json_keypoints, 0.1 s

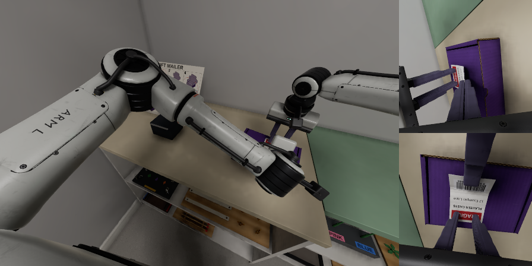R 594 -180 947, 20 -7 -98, 37 93 1, 30. L 506 -148 963, 76 -27 -60, -56 20 -80, 0. Base. Head 15 42. Camera 150 22 1330, 72 19 -67, 26 -97 0
{"right": {"points": [569.9, -171.6, 1064.7, 584.6, -203.3, 947.2, 603.1, -156.7, 947.7]}, "left": {"points": [415.2, -116.2, 1035.0, 500.3, -146.2, 955.3, 511.6, -150.2, 971.3]}, "base": [0.0, 0.0, 0.000], "head": [0.261, 0.732]}

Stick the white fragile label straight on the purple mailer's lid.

{"right": {"points": [570.1, -171.9, 1061.8, 584.6, -203.2, 944.2, 603.1, -156.7, 944.8]}, "left": {"points": [415.3, -116.1, 1034.8, 497.6, -145.1, 951.1, 514.5, -151.0, 975.2]}, "head": [0.260, 0.732]}
